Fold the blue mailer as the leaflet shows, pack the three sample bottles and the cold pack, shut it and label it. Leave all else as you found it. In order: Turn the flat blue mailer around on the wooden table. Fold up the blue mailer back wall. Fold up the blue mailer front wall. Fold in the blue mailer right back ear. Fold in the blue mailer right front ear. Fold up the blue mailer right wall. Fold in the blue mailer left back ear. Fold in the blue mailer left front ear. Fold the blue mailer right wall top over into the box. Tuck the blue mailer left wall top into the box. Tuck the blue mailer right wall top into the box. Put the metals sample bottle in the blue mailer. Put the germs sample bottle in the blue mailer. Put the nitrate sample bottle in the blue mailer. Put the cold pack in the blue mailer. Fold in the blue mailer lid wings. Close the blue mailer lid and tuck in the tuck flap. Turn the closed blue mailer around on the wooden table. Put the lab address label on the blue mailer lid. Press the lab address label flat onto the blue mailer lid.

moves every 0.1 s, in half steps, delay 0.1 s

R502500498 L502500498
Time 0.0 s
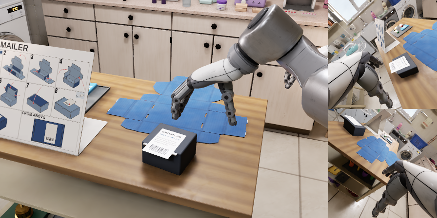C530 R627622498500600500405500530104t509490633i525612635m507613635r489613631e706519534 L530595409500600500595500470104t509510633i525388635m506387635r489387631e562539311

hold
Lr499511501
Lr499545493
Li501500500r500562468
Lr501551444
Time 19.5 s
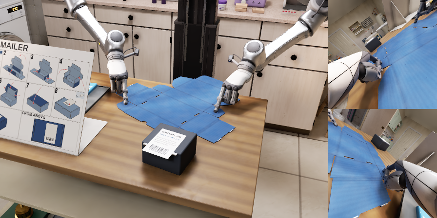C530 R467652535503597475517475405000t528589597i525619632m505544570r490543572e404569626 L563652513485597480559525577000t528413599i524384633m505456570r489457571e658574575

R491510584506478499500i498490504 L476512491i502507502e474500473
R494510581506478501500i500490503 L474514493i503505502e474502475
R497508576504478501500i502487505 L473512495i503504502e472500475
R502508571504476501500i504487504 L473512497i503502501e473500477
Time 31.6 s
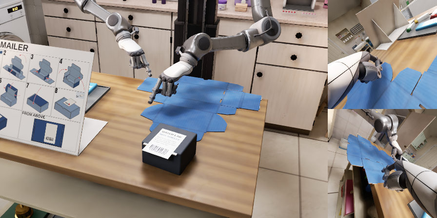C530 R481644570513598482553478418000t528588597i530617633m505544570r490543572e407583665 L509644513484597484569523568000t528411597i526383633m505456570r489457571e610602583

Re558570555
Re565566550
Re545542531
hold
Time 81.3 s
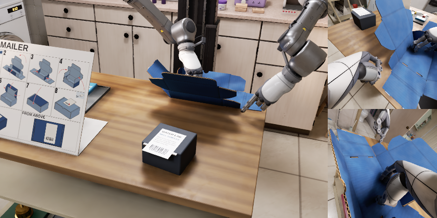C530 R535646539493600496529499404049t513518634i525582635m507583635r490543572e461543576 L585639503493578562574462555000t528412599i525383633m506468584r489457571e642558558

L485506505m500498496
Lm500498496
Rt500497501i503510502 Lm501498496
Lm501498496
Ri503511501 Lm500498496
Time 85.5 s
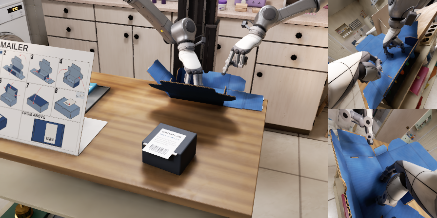C530 R535646539493600497529499404050t513517634i526584635m507583635r490543572e461543576 L581630549482597485572524566000t528412597i525382633m506457569r489457571e682562616

L582524563484506513500
L579534567493502507500
L572548563
L545570528
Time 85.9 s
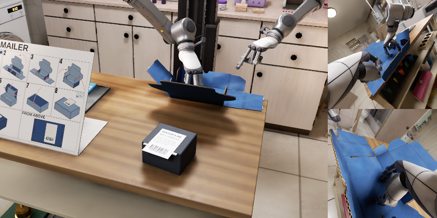C530 R535646539493600496529498404050t513517634i526584635m507583635r490543572e461543576 L597635561471593477571537559000t528412597i525382633m506457569r489457571e684563646

Rt500497501 L510592481
L489566449502504498500
Ri501511501 L487516437505508493500
Ri501510501 L487484439510514488500
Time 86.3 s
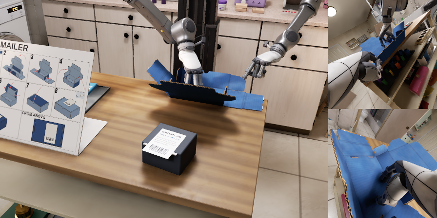C530 R535646539493600497529499404051t513517634i526584636m507583635r490543572e461543576 L599649557471593478573536558000t528412597i525382633m506457569r489457571e681570636

Rt500498500 L482474444513522483500i500503501
L478472452512522481500i499504501
Ri502510501 L476474462514518479500i499504501
L474478473514518479500i499506502
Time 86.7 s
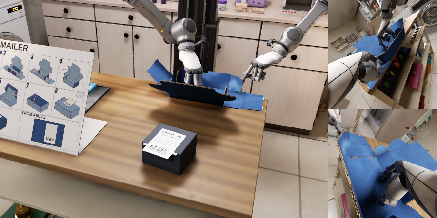C530 R535646539493600496530498404051t513517634i525584636m507583635r490543572e461543576 L595644546481598489584522549000t528411597i525386634m506457569r489457571e682551603

Rt500499500 L475482479512516479500i500506503
L472484483510516481500i500507503
L465488487509522484500i500505502
Ri502510500 L457494490505526487500i501501501
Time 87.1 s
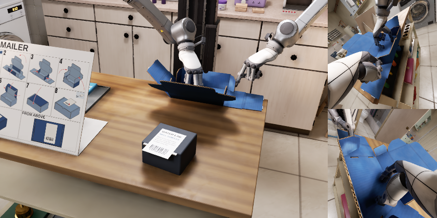C530 R535646539493600496529498404051t513517634i526584636m507583635r490543572e460543576 L590640542495600498592505539000t528413599i524388635m506457569r489457571e673535579

Rt500500499 L453502502504530491500i502498500
L453512512504532497500i502496499
Rt500501500 L462520522502534500500i502498499
L473524528500532500500i502499500
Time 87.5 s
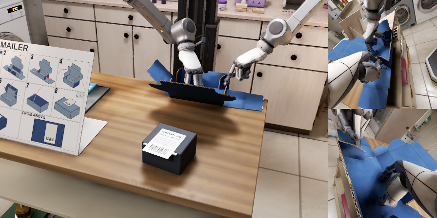C530 R535646539494600496529498404051t513516633i526584635m507583635r490543572e460544576 L581641542500600500599500517000t528412597i525383633m506457569r489457571e662531566

R501522506 L486516519500520500500i501504502
Li500506503
Rt500501501 Li499507503
Li498507503
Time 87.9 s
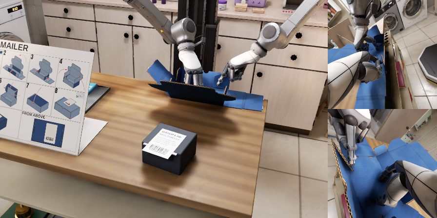C530 R535646539493600496529498404051t513517634i526584635m507583635r490543572e461543576 L578644545500600500600500505000t528412598i526385634m506456569r489457571e660531563

Rt500501501 Li498506502
Rt500501500 L497502496
Ri501508501 L482496473i499505502
Rt500501500 L468486454i501504501
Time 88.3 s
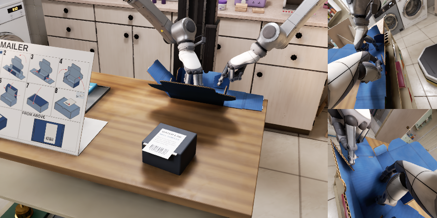C530 R535646539493600497529499404050t513518634i526585635m507583635r490543572e461543576 L578643545500600500600500505000t528412598i524386634m506457569r489457571e658531562

L473462461i502503501
Rt500502500 L486444482i501500500
L497460496i500499499
Ri502508501 L500488500
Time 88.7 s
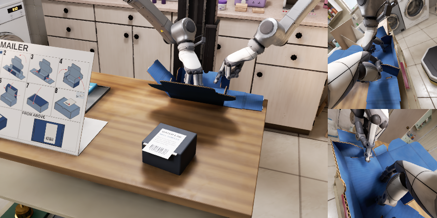C530 R535646539493600497529499404050t513517634i526584636m507583635r490543572e461543576 L573634538500600500600500505000t528413599i525385634m506457569r489457571e654522558

hold
hold
Ri501507501
L500496500
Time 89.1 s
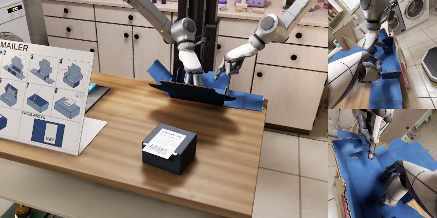C530 R535646539493600496529499404050t513517634i526584636m507583635r490543572e461543576 L573634538500600500600500505000t528413599i525384634m506457569r489457571e654522558

Rt500503500 L500468500
L500446500
Rt501503499i502507500 L498460500
hold
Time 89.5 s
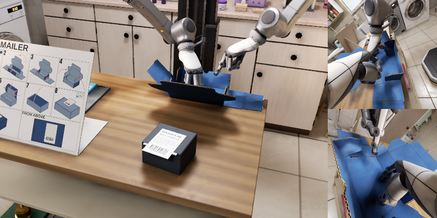C530 R535646539493600496529498404050t513517634i526584636m507583635r490543572e461543576 L573626538500600500600500505000t528413599i525384634m506457569r489457571e654514558

hold
Ri501505501
Lt499503504m500501506
Lt495519519i502501500m499500508
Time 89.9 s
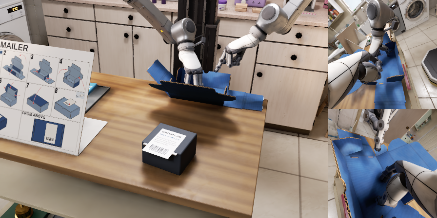C530 R535646539493600496529498404051t513517633i526585635m507583635r490543572e461543576 L573625538500600500600500505000t528413599i525384634m506457570r489457571e654514558

Rt501504501 Lt494525524i503515504m499499508
Lt494524520i506516504m500499509
Ri501505501 Lt494528516i504516503m500498509
L500502500t493535514i500516502m500497509
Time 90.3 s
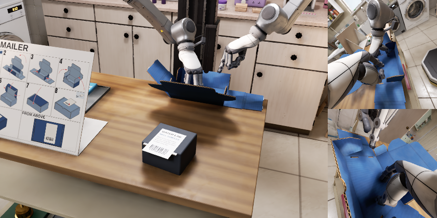C530 R535646539493600497529499404050t513517634i526585635m507583635r490543572e461543576 L573625538500600500600500505000t521439624i529403639m505457581r489457571e654514558

Lt493536510i497516501m500497509
Rt501504500 Lt493538504i496516500m501496509
Ri501504501 Lt494539498i497516499m501495509
Lt494538493i498516498m500495509
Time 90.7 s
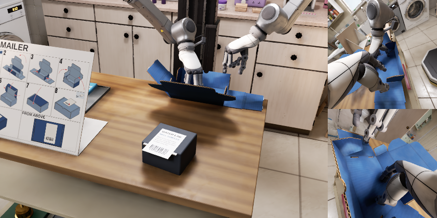C530 R535646539493600497529499404050t513518634i526584635m507583635r490543572e461543576 L573625538500600500600500505032t512486637i526424640m505452593r489457571e654514558

Lt496531492i498512498m500494509
Rt501505499 Lt497523491i499507498m500493508
Lt498516492i499504499m500492508
L502502498502498502500i499504499m500492508
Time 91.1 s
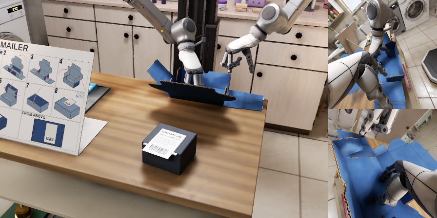C530 R535646539493600496529499404049t513519634i526584636m507583635r490543572e461543576 L573625538500600500600500505064t507522628i524439637m505444605r489457571e654514558

L514498487516488509500i499505498m500491507
Rt500502500i501504500 L528496476533478520500i500503499m500490507
Rt500501500 L535496470538474525500i500502499m500490507
L537496470538472525500i500503498m500489506
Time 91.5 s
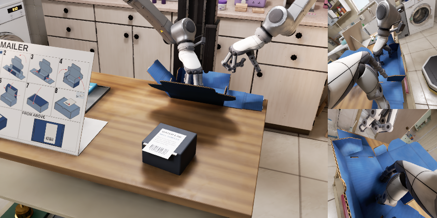C530 R535646539493600496529498404047t514520634i526584635m507583635r490543572e461543576 L577624535489598516598508517078t506532623i523444636m505432615r489457571e657516561

Rt500500501 L535498470537472523500m500489505
L531502471537472523500i500503498m500488505
Rt500499500i501503501 L527506472538472525500i499505497m500488504
L523514475538472525500i499505497m500487503
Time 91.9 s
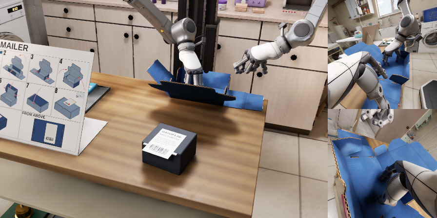C530 R535646539493600497529499404047t514520634i526584635m507583635r490543572e461543576 L583623529467586538590517540083t506532623i523448633m505417623r489457571e658522561

Rt500498500 L516522478540472524500i499504497m500487502
L510528480539470522500i500504497m500487502
L506536478537470523500i500503497m500486501
Rt500498501 L500542482538472525500i499503497m500486500
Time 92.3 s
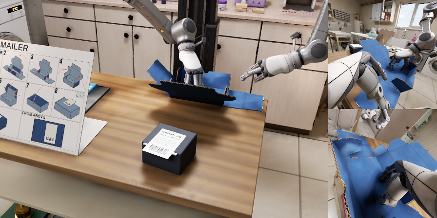C530 R535646539493600496529499404048t514519634i526584635m507583635r490543572e461543576 L586626524443564551575516564089t506532623i522455629m505400626r489457571e655534560

L497546484538472525500i499503497m500486499
Rt499497501 L495548485537472523500i500503497m500490500
L495550485539472522500i500503496m500493500
Ri501504502 L493546487535472521500i500503497m500494501
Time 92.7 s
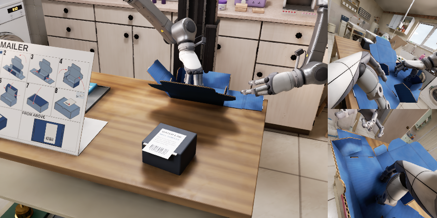C530 R535646539493600497529499404048t513520634i526584635m507583635r490543572e461543576 L585634520423536552558507581095t506532623i521459624m505383626r489457571e649552560

Rt499496500 L495530495521482514500i500503496m500495501
Li500503496m500495501
Ri502505501 Lm500495501
Ri502505500 Li499502496m500495500
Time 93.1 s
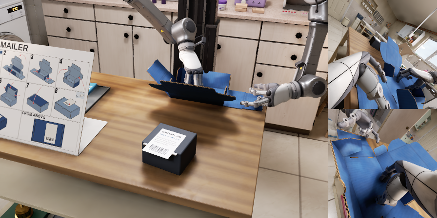C530 R535646539494600496529498404049t513518634i525583636m507583635r490543572e461544576 L584638519415522548549500587096t506532623i521463619m505376627r489457571e647558562

Li499502496m500495500
Li499502496m500495500
L494502501i500502496m500495500
L487504505i500501496m500495500e493496493
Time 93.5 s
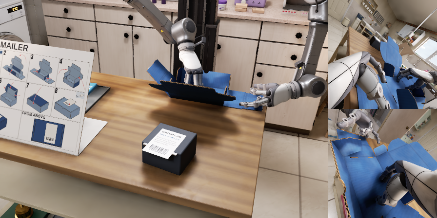C530 R535646539493600496529498404050t513518634i526583635m507583635r490543572e461543576 L584639519415522547549500587099t506532623i520465614m505369627r489457571e647558562

L481506508i500501496m500495500
L479506508i500501496m500495499
Ri501505501 L481506506i500501496m500495499
L481506506i500501496m500495499
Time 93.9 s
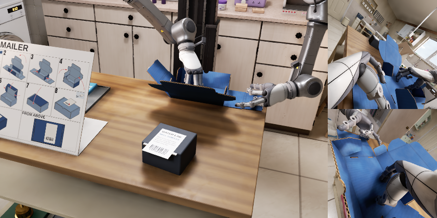C530 R535646539493600496529498404050t513518634i526583635m507583635r490543572e461543576 L580640520415522548549500587101t506532623i520467608m505362627r489457571e646558561

L481506508i500501496m500495499
L481504508i500501496m500495499
L477504509i500501496m500495498
L471504510i500500496m500495498
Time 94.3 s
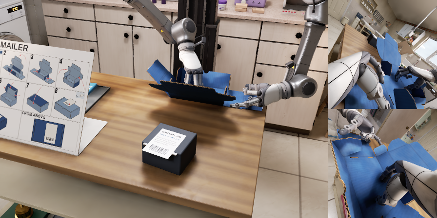C530 R535646539493600496529498404050t513518634i526583636m507583635r490543572e461543576 L576640522415522548549500587104t506532623i520468603m505355625r489457571e645558560

L468504513i500500496m500495498
Rt500499501 L466504513i500500496m500495498
L473504516i500500496m500496498
Ri502506500 L480502522496500501500i500500496
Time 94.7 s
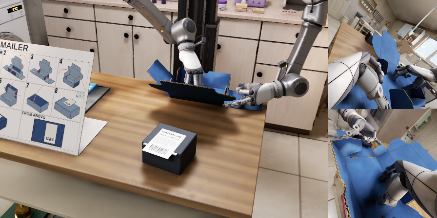C530 R535646539493600496529499404049t513518634i526583636m507583635r490543572e461543576 L569641524415522548549500587104t506532623i520468597m505348622r489457571e645558560

Rt500498500 L492502528492500502500i500500496
L503502532491500504500i500499496
L509502535489500504500i500499496m500501500e517500513
L507500535489500504500i500499496m500502501e517498513
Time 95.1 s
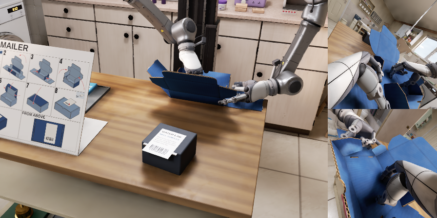C530 R535646539493600497529499404049t513518634i526584635m507583635r490543572e461543576 L568641531414524546549506587104t506532623i520468592m505345620r489457571e649558563

L504500530493496504500i500499496m500504503e517500515
Ri501505501 L496502519496488503500i500499496m501506504
L491502514498484502500i500499496m501506505
L488502511500482502500i500499496m501505504
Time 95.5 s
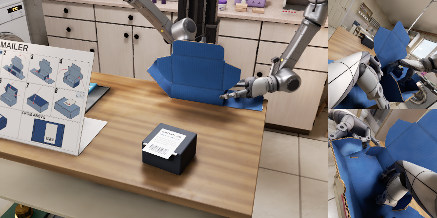C530 R535646539493600497529499404050t513518634i526584635m507583635r490543572e461543576 L568641536411524539543512590104t506532623i520466586m505348621r489457571e653559566

L489502508500486502500i500499496m501503503
L493502506i500498496m500501501
Ri501504501 Li501498497m500500501
L498502500502500500500i501498497m500499500
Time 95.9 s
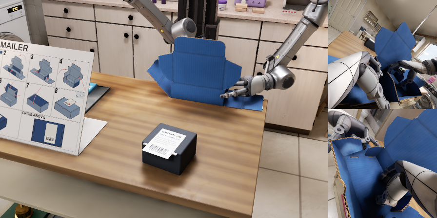C530 R535646539493600497529499404050t513518634i526584635m507583635r490543572e461543576 L566641536408523532535512593104t506532623i520464581m505348622r489457571e654560568

Li500498497m501499500
Ri501505502 Li500498497m501501500
Li500498497m501500499
Lt500498502i501498497m500500499
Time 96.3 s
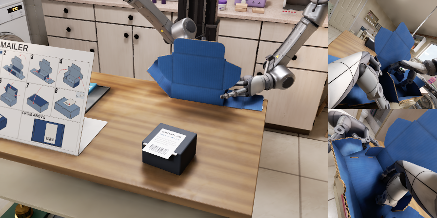C530 R535646539493600496529499404050t513518634i525583636m507583635r490543572e461543576 L566641536408523532535512593104t506532623i521462577m506345620r489457571e654560568

Lt501488507i501498497
Lt502480509i500498497
Ri502506500 Lt503481506i500497497
Lt503479505i500497497m500504504
